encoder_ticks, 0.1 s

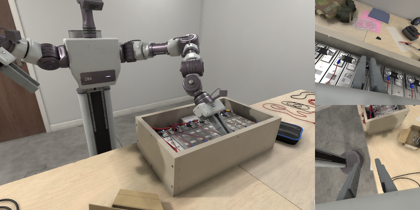R joints 140 57 -124 101 -62 53 -123, 469 -246 301, 0 59 -81, 100 0 0, 40. L joints 101 40 -118 86 -35 -31 -46, 754 285 120, 79 7 -61, 9 -100 0, 11. Torso joints 652. Camera 1075 -174 443, -81 46 -38, 49 87 -1
3642,2694,641,3195,1338,2645,649,40,3196,2499,708,3031,1653,1698,1528,11,652

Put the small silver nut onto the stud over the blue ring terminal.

3642,2694,641,3195,1338,2646,649,40,3195,2499,708,3029,1653,1699,1528,0,652
